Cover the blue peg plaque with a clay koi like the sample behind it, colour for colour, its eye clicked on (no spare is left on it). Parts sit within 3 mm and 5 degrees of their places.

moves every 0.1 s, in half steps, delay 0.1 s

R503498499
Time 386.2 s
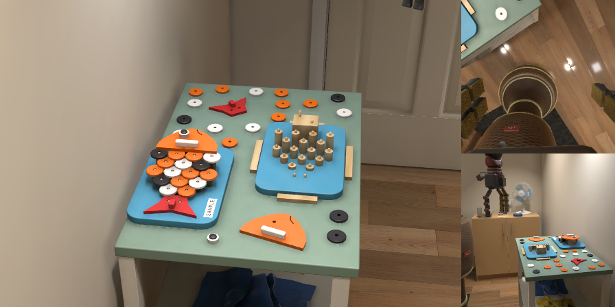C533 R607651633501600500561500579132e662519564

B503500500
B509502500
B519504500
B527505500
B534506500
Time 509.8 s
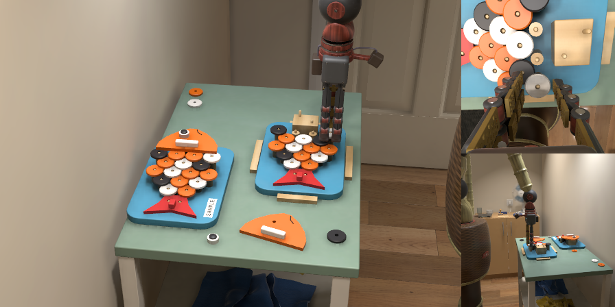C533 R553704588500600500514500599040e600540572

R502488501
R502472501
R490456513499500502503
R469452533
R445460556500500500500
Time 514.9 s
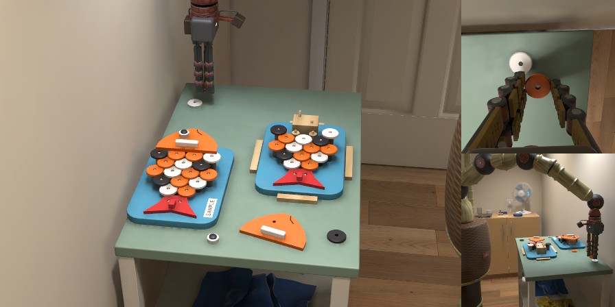C533 R487708650500600503514497599034e566584604

R568470417503500497500
R570472418503500497500
R570474418503500499500
R570476418504500500500
R570478416505502498500
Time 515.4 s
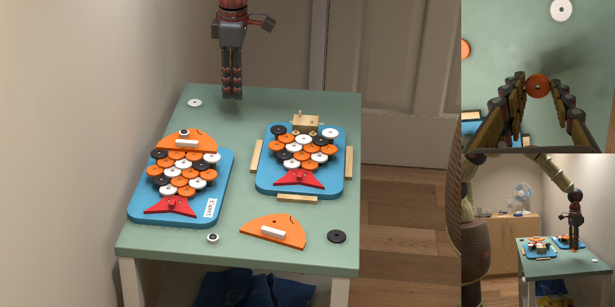C533 R503701629500600507514493599034e576562591

R570480416
R570482416503500497500
R570486416503500497500
R570488416503500497500
R567492419503500499500
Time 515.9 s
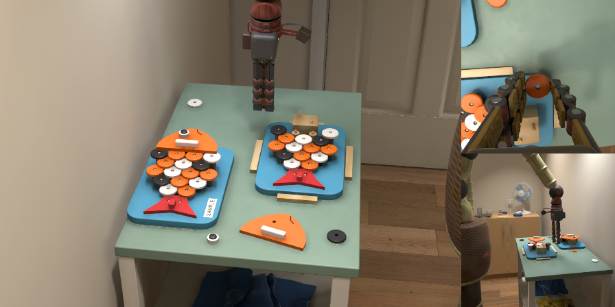C533 R521697608501599512515488598034e586549578

R562496426503500499500
R553502437503500499500
R542508450
R529514466501500498500
R516514481
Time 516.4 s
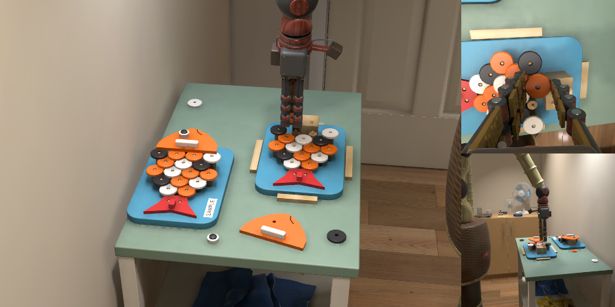C533 R534698592502599514514486598034e594543568

R510510491
hold
hold
hold
R504502501
R504508501
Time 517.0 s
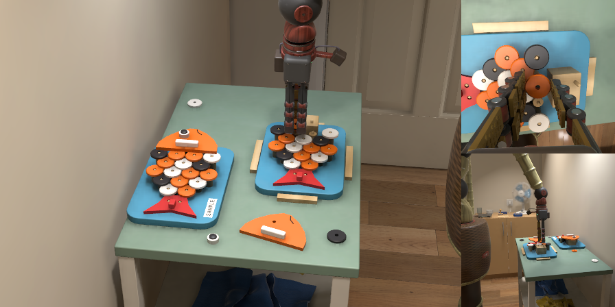C533 R535700590502599514514485598034e593543567

R504510501
R504510501
R504508501
R503506499
R502502501
